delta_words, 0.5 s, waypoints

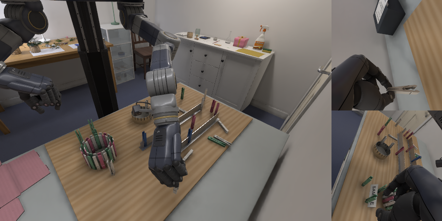R -344 291 368, 0 100 0, 89 0 45, 14, tips 15 27 124, 15 68 125, 6 43 74, -10 40 66, -22 39 60. L 43 356 187, 51 83 -24, 43 0 90, 0, tips 15 -40 123, 16 -57 125, 7 -44 70, -10 -40 61, -21 -40 56. Base. Camera 473, 3 61 79, 100 -4 0

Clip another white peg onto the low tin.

R close 1t500500500i500499500m500500500r500500500l500500500 L left 3 up 49 away 6 ccw 3 open 1t502485494i502514494m500500495r500500497l500499497 B500500500
